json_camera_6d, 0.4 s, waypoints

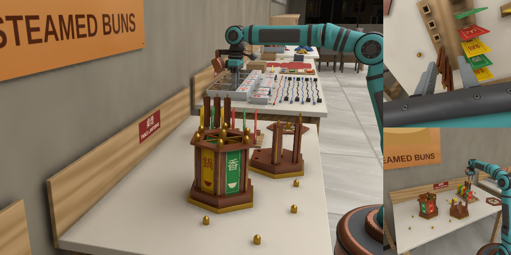R 200 -195 1740, 1 96 29, -35 28 -89, 38. Camera 580, 0 -96 -29
{"arm": {"position": [0.200, -0.195, 1.740], "rotation": [0.936, 0.096, -0.338, -0.351, 0.276, -0.895], "gripper": 0.038}}

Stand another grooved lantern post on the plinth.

{"arm": {"position": [0.172, -0.186, 1.791], "rotation": [0.966, 0.074, -0.249, -0.260, 0.283, -0.923], "gripper": 0.038}}
